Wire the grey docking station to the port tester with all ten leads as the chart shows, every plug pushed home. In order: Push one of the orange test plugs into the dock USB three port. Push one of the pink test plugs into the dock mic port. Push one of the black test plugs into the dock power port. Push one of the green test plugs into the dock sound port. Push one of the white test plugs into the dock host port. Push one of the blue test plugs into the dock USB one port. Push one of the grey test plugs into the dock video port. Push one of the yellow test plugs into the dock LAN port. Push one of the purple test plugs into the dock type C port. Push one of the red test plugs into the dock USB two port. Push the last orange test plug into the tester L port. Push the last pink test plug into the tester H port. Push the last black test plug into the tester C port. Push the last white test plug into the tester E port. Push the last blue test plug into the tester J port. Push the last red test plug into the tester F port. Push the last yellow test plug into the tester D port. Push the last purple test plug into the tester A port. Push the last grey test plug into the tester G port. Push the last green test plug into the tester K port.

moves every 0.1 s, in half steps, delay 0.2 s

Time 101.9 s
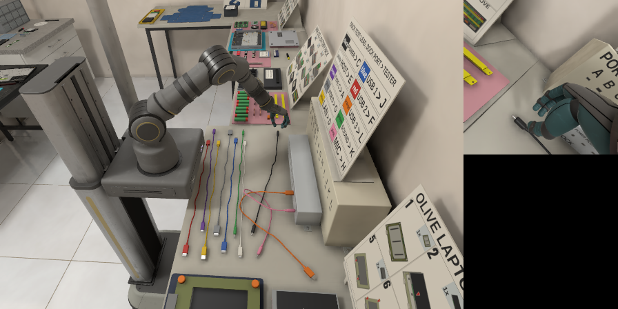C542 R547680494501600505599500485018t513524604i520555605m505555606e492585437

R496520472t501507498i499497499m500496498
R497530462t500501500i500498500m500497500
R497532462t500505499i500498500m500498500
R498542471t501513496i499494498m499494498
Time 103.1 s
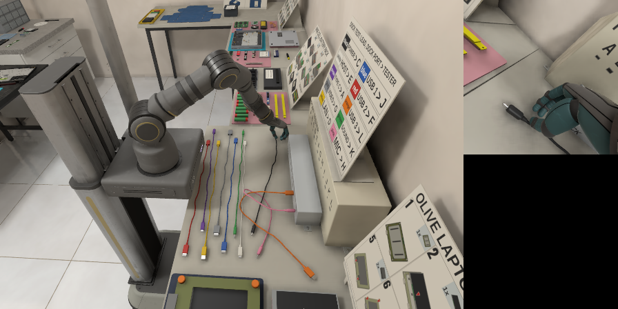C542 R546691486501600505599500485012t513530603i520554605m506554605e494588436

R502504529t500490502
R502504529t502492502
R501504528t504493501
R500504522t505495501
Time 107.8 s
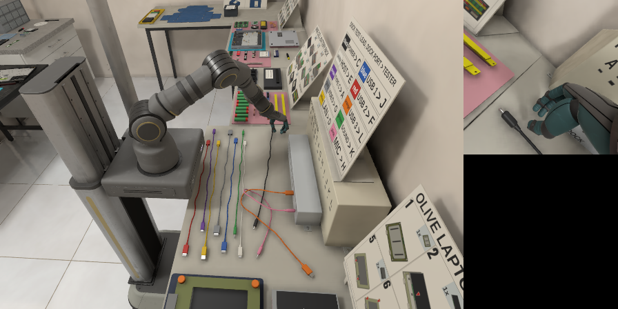C542 R547686493501600505599500485017t513525604i520554605m505554605e493589439

hold
hold
R501498497
hold
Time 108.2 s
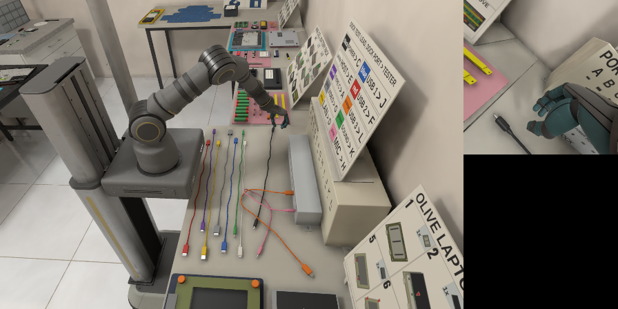C542 R547680493501600505599500485017t513524605i520554605m505554605e492585438

R497502502
R491512515500504500500
R482526528500510500500
R476536537502514499500
R477542534502512499500
R483546522
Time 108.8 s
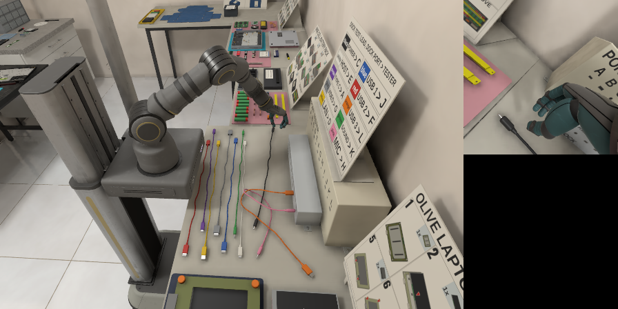C542 R546682496501600505598500483018t513524605i520554605m505554605e492587440

R492542510
R497528502
hold
hold
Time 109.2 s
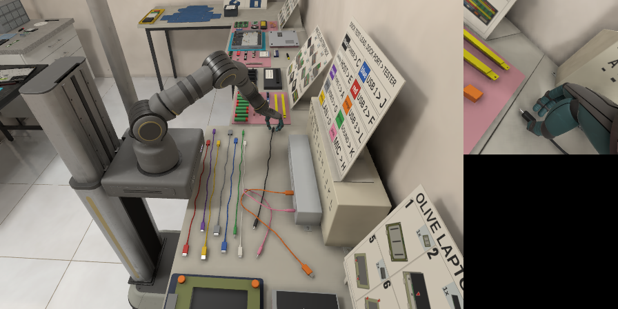C542 R542690500501600505597500477018t513524605i520554605m505554605e493593445

Rt500505500i500496500m500496500
Rt500506500i500495500
Ri500495500m500495500
Rt500506500i500495500m500496500
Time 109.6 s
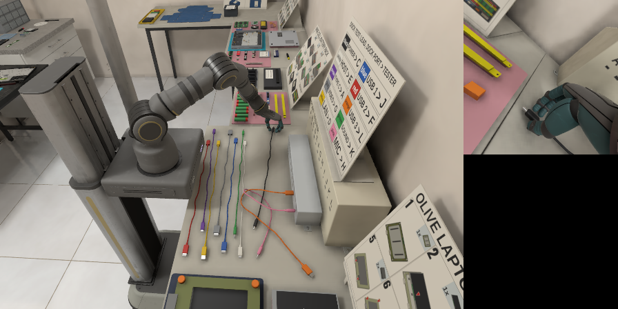C542 R543691500502600505597500477014t513526605i520553605m505553605e493594446

Rt500504500i500495500m500495500
Rt500504498i500498499m500499499
Rt501512496i499496498m500497498
Rt502519493i498493497m500494497
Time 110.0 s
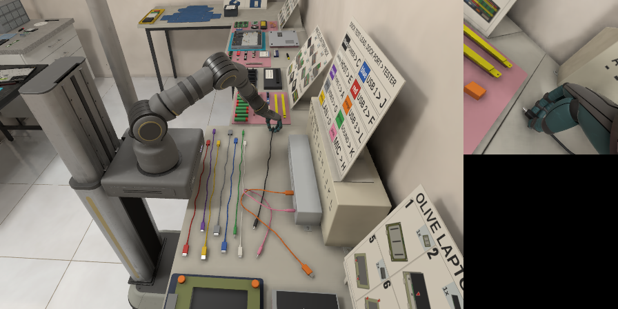C542 R542691501501600506597500477008t513528605i520548606m505549605e493593446

Rt502520492i498492496m499492496
Ri498490496
Rm499491496
R501500497
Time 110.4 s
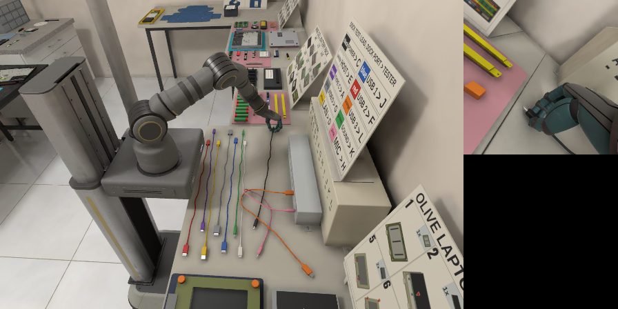C542 R542691501501600506597500477006t513530604i519549605m505549605e493594446

hold
hold
R500476493500510500500
R499454487500522500500
R497446481500532500500
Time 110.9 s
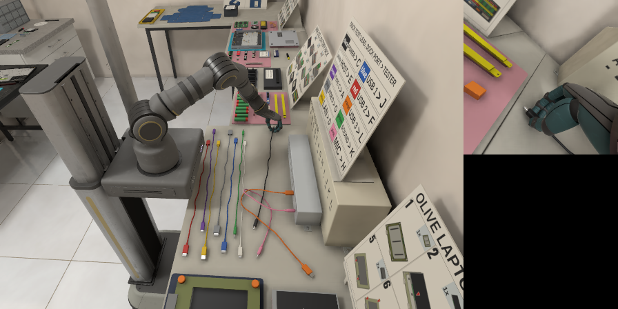C542 R542691500501600505597500476006t513530604i519549605m505549605e493593446

R495456477500538500500
R495474477498542501500
R496482479498544501500
R496490479498544501500
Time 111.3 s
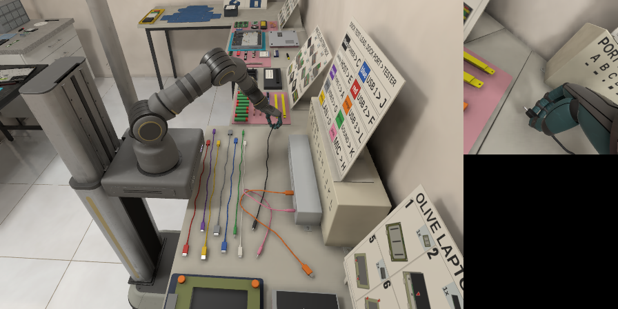C542 R542683498502600505591500460006t513530604i519549605m505549605e491590445

R497492476500544500500
R494492473500544500500
R495494470500544500500
R495494470500544500500
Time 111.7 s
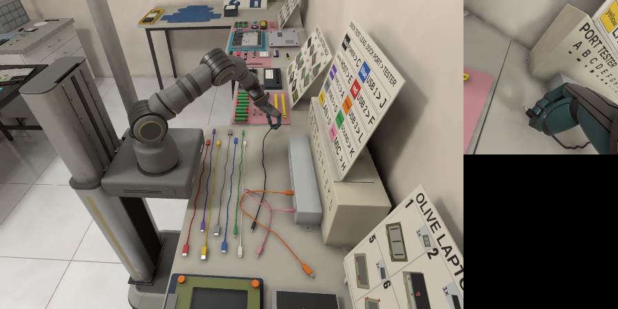C542 R541682494503600504578500437006t513530604i519549605m505549605e491591447

R495496470500544500500
R497496469500544500500
R497496469500544500500
R497496466500544500500
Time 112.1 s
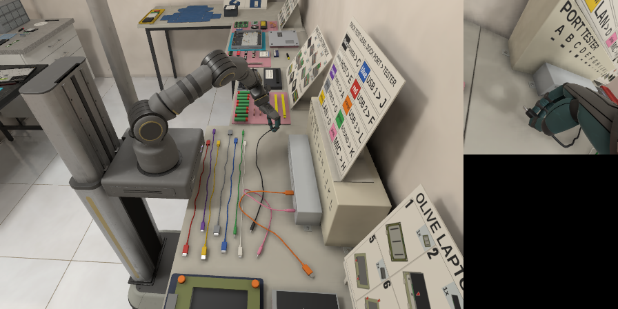C542 R540681489504600503558500419006t513530604i519549605m505549605e491592447

R496498464500544500500
R495498456500544500500
R497500447500544500500
R497500440500544500500
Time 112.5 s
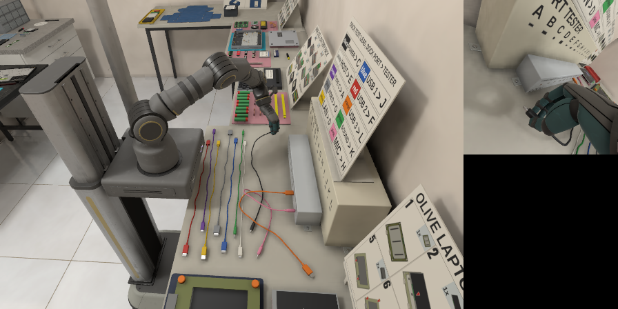C542 R540681483505600502535500406006t513530604i519549605m505549605e492594447

R499502439500544500500
R501502442498544501500t501518493
R506504451499542503500
R521508458501530502500
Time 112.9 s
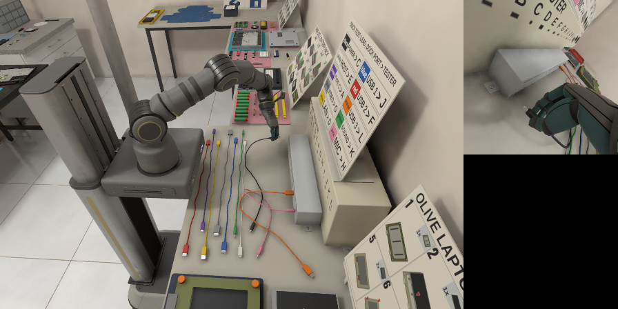C542 R539681474506600501510500400006t513530604i519549605m505549605e494594444

R534512464500518500500
R530510476
R517504486
hold
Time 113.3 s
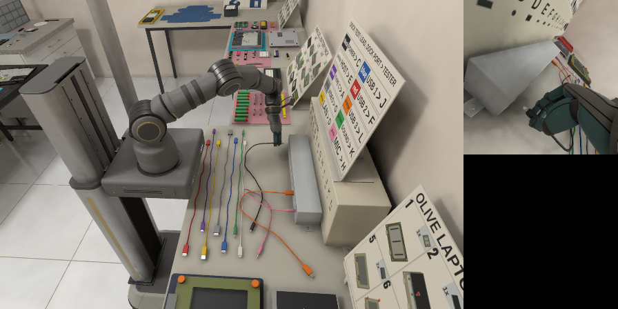C542 R543682467505600500492500400006t513530604i519549605m505549605e496596441

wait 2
R502500499
R506500498
R511500498500502500500
R513500499
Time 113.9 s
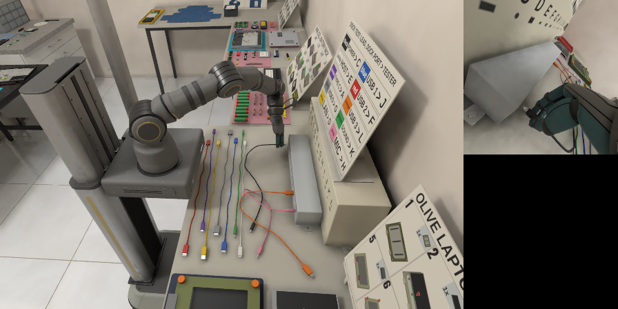C542 R544683466505600499492500400006t513530604i519549605m505549605e496598441

R518500498501502497500
R518502498501502497500
R515500498
hold
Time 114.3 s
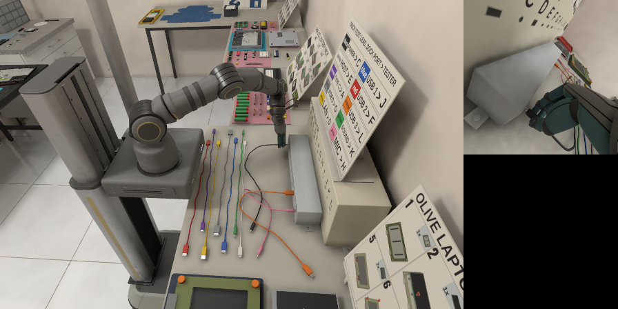C542 R547683466506600499491500400006t513530604i519549605m505549605e497600441

hold
hold
R509500499501502497500t503521492i499489496m500490495
R512500500500504496500t504526488i498486494m500487493
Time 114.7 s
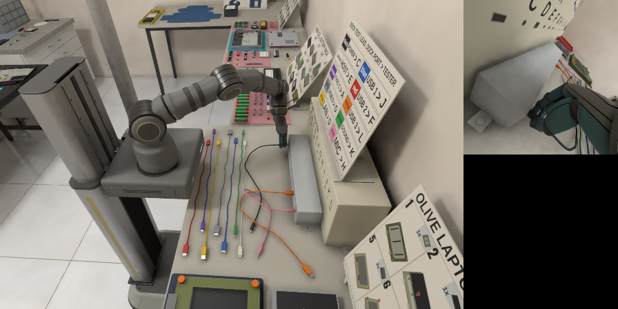C542 R548683466506600499490500400006t511530604i519548605m505549605e497601442

R514500500500506496500t505527487i498485494
R517500501500506496500
R519500500t505527487
R522498500502502496500
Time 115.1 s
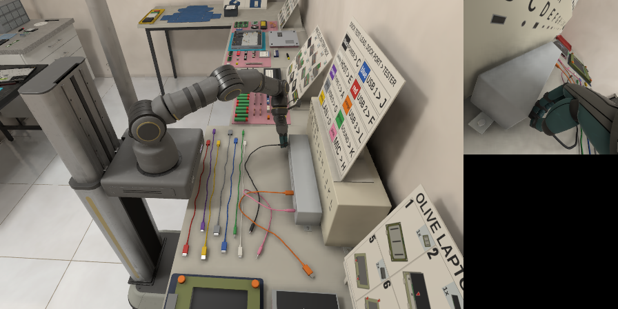C542 R548683466507600499488499401005t511531604i521548605m507549605e497602442

R519500500
R521500499
R519500500t506528486i495486494
hold
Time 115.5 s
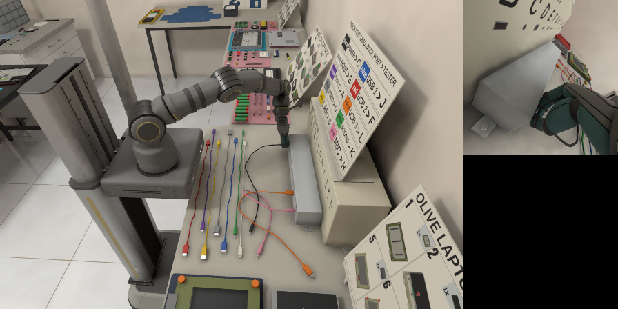C542 R550683466508600499486500401005t510531604i522548605m508549605e497603443

hold
hold
hold
R506500498501494502500
R498498497500488504500t506521491i498489495m497490495
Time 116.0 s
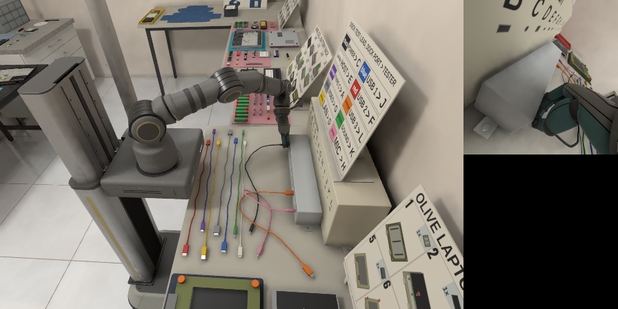C542 R550683466508600499486500401004t508532604i520548605m508549605e497604443

R498498497500488504500t502507498i499496499m499496499
Rt499500500i500501500m500501500
Rt499499500i500501500
Rt499499500i500502500m501502500
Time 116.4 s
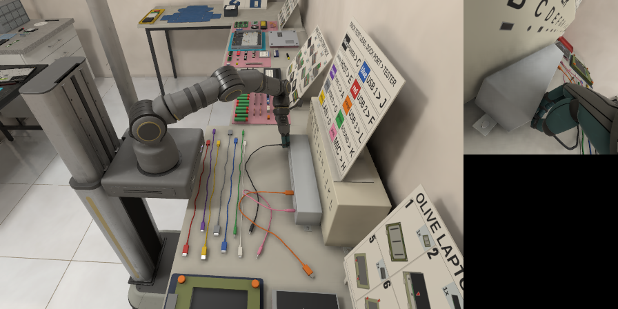C542 R550683466506600499491500400006t509530604i520549606m507549605e497602442

Rt500499500i500502500m501502500
Rt500495500i500505500m500505500
Rt503495500m499504500
Ri500503500m498502500
Rt503499500m498500500
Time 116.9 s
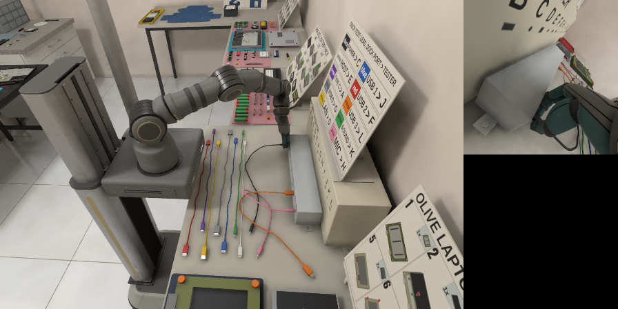C542 R550683466506600499491500400012t508527604i520552606m508553605e497602442

R497496499i500499500
R489476498501498502500m499499500
R477454501501494502500
R461446501500480500500t501500500
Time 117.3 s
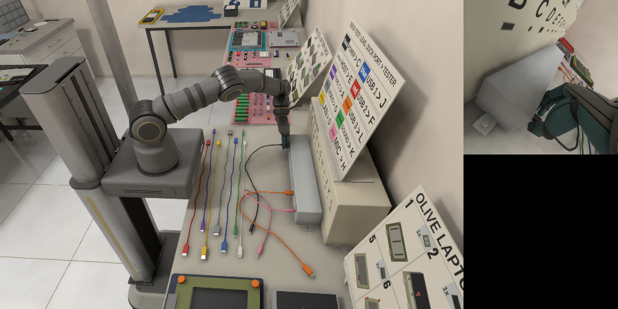C542 R550683466506600499491500400018t512524604i520555606m506555605e497602442

R447452506500466500500
R442464509500456500500
R443472518501454502500
R450482522498452501500
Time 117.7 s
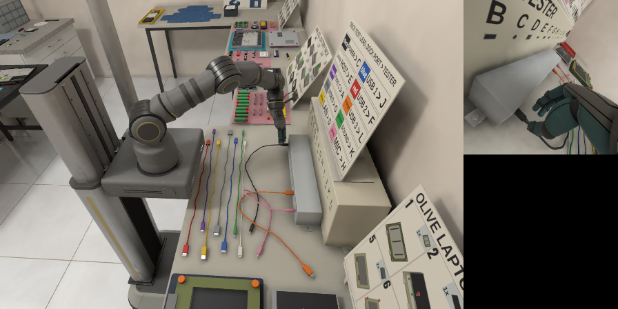C542 R544676466506600500501500400017t512524604i520554606m505554605e495592439

R460490526498452501500
R463496528498452501500
R466498532501454502500
R465496534501454502500
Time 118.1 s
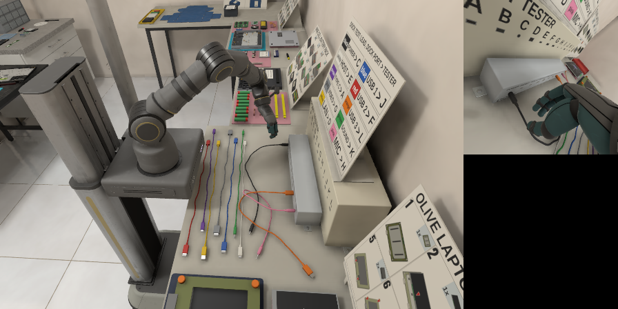C542 R535672470506600501529500404017t513524604i520554606m505554605e490582437

R465498534500454500500
R465498534500452500500
R464498533500452500500
R466498532501452502500
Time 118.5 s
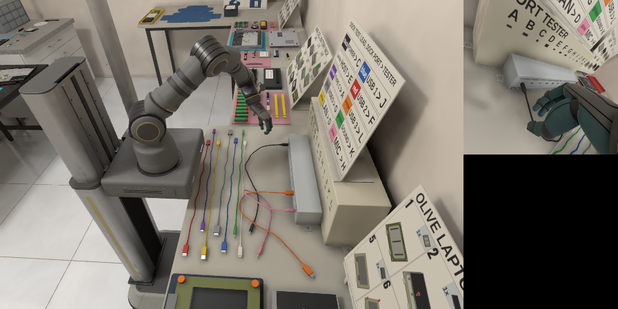C542 R529672476505600503555500416017t513524604i520554606m505554605e487578437

R467500530500452500500e490486495
R471502528500452500500
R473504524500454500500
R471506526501454502500
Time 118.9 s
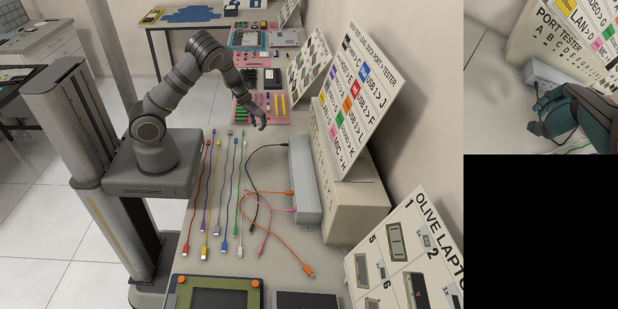C542 R523672482504600504576500435017t513524604i520554606m505554605e484574437

R469512529501454502500
R462520536500452500500
R456528542500452500500
R454534544500454500500
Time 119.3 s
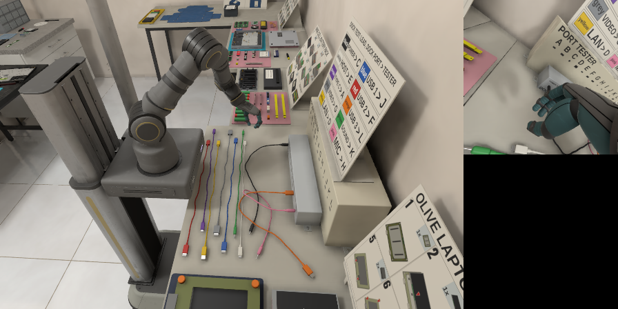C542 R518673487502600505591500459017t513524604i520554606m505554605e482573436

R459536540501456502500
R474526526501470502500
R488514510
R496504500502496499500
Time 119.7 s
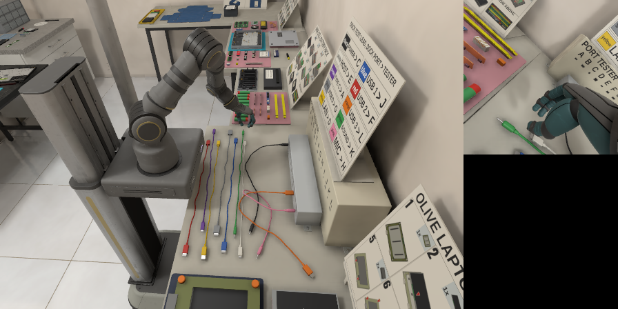C542 R511678495501600505599500486017t513524604i520554606m505554605e483574440

hold
hold
R502498499500500500500
hold
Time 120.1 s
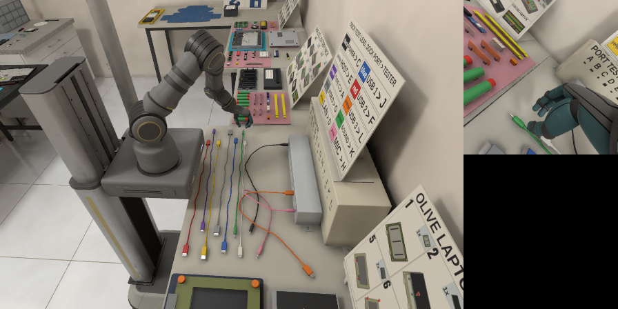C542 R509680496501600505600500493017t513524604i520554606m505554605e483575440

hold
R500522500
R499546503
R500562504
R501560502
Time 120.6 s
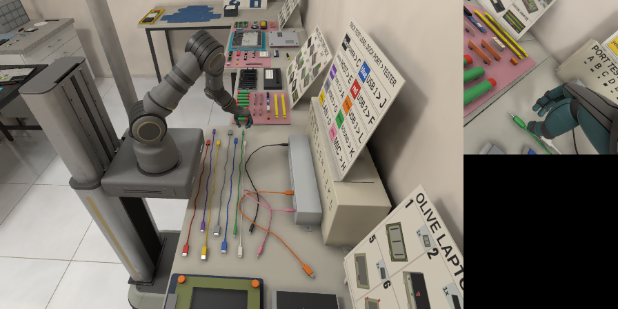C542 R509682496501600505600500493017t513524604i520554606m505554605e483576441

R500540500
hold
hold
Rt500502500i500496500m500498500
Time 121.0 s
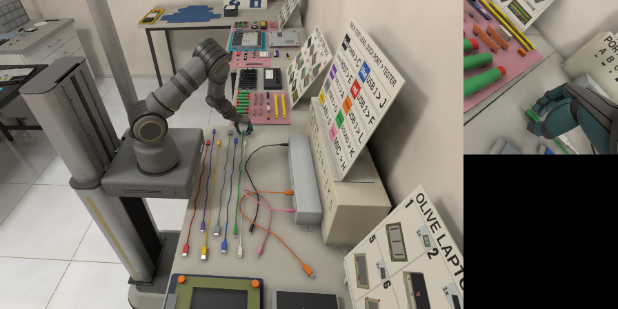C542 R509691497501600505600500493017t513524604i520554606m505554605e487583445

Rt500504500i500494499m500496500
Rt500505500i500493499m500496500
Rt500505500i500494500m500496500
Rt500505500i500496500m500496500
Rt500502500i499500500m500496500
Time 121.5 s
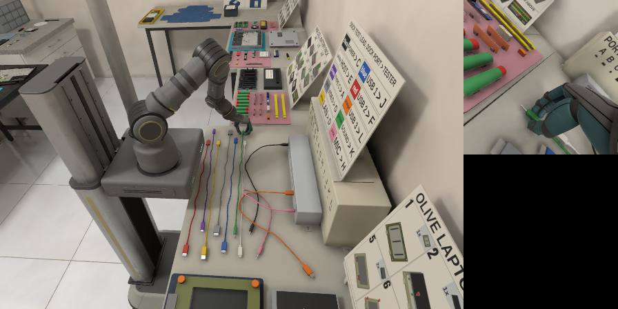C542 R509691497501600505600500493011t513526605i520549605m505551605e487583445

Rt500501499m500495500
Rt501509498i499495499m500498499
Rt501517494i499491497m499496497
Rt502522492i498489496m499494496
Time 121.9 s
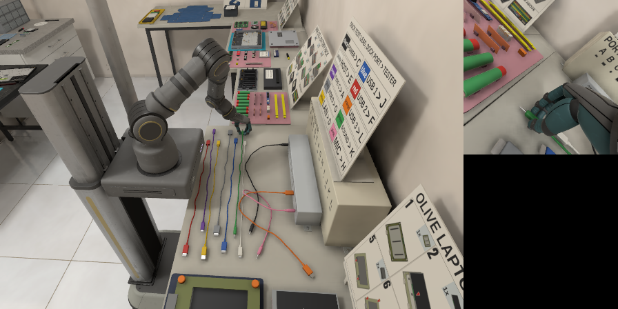C542 R509691497501600505600500493008t513527605i520548605m506546605e487583445

hold
Rm500492496
hold
hold
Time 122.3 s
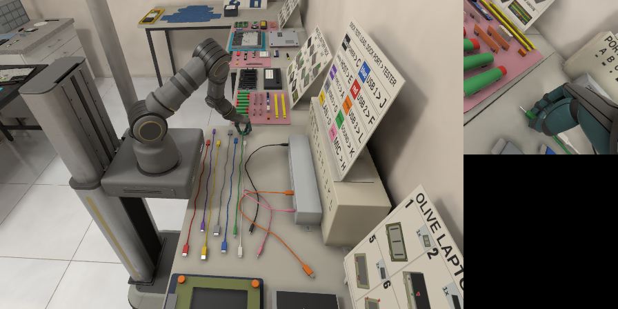C542 R509691497501600505600500493005t512529604i520546605m506547605e487583445

R504474491500512500500
R506450484500522500500
R508440471500534500500
R509450459500538500500
R515466443500542500500
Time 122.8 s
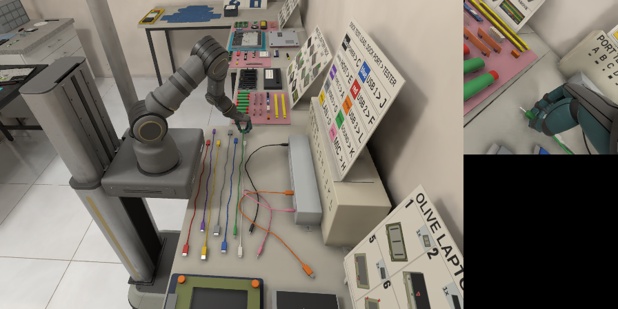C542 R509686496501600505599500485005t512529604i520546605m506547605e486581444

R520476430500546500500e498482468
R522480419498548501500
R523482414498548501500
R525482413498546501500
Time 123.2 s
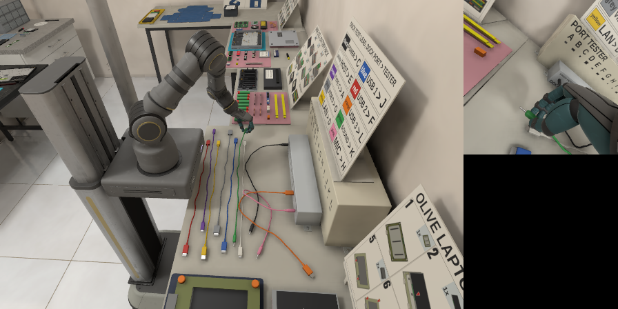C542 R512681486502600505592500460005t512529604i520546605m506547605e484576440

R525482413500546500500
R524482411500548500500
R524482411500548500500
R524484411500548500500
